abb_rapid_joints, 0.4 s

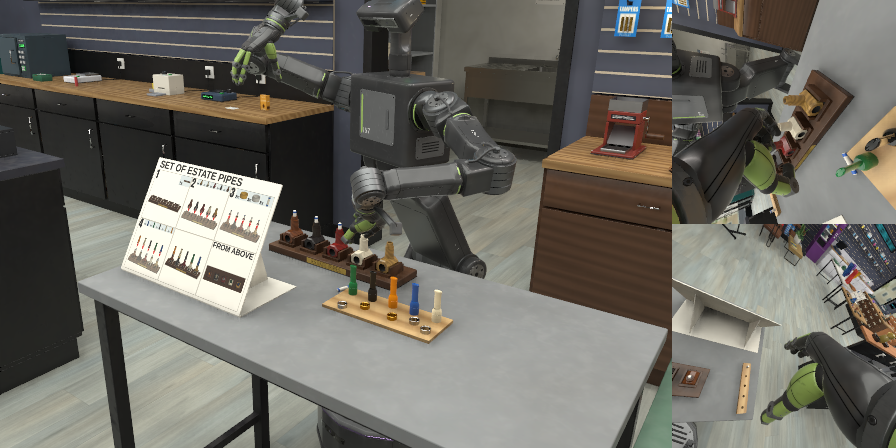R joints 113 35 -61 109 -94 114 -110, 409 -123 448, 0 0 -100, 100 0 0, 96, tips 15 -12 123, 21 106 124, 4 106 125, -13 107 122, -28 104 102. L joints 55 67 -59 90 -57 100 25, 383 304 112, 21 -55 -81, 96 27 7, 30, tips 16 -16 107, 16 -78 107, 7 -43 74, -10 -40 66, -22 -39 59. Torso joints 471. Base. Camera 1185 1418 642, -52 -78 -34, -83 55 1
T_ROB_R: MoveAbsJ [113.4,34.7,-60.7,109.0,-94.2,113.7,-109.6], vmax, fine, tool0;
T_ROB_R: g_MoveTo 96.0;
T_ROB_R: Set_thumb [14.9,-12.0,123.1];
T_ROB_R: Set_index [21.1,105.7,124.2];
T_ROB_R: Set_middle [3.9,106.2,125.3];
T_ROB_R: Set_ring [-12.6,106.7,121.6];
T_ROB_R: Set_little [-28.2,104.4,102.2];
T_ROB_L: MoveAbsJ [55.0,67.2,-58.6,90.0,-57.5,99.7,24.6], vmax, fine, tool0;
T_ROB_L: g_MoveTo 29.6;
T_ROB_L: Set_thumb [15.9,-16.0,107.1];
T_ROB_L: Set_index [16.0,-78.0,107.4];
T_ROB_L: Set_middle [6.6,-43.3,74.1];
T_ROB_L: Set_ring [-10.1,-40.3,66.1];
T_ROB_L: Set_little [-21.8,-39.4,59.2];
Set_torso [471.3];
Set_base [0.0,0.0,0.0];

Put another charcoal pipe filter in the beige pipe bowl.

T_ROB_R: MoveAbsJ [113.4,34.7,-60.7,109.0,-94.1,113.8,-109.5], vmax, fine, tool0;
T_ROB_L: MoveAbsJ [67.1,53.8,-68.9,78.1,-67.1,113.0,27.0], vmax, fine, tool0;
T_ROB_L: g_MoveTo 29.4;
T_ROB_L: Set_thumb [15.4,-16.0,107.0];
T_ROB_L: Set_middle [6.7,-43.4,73.4];
T_ROB_L: Set_ring [-10.1,-40.3,65.4];
T_ROB_L: Set_little [-21.6,-39.3,59.3];
Set_base [0.2,0.0,0.0];
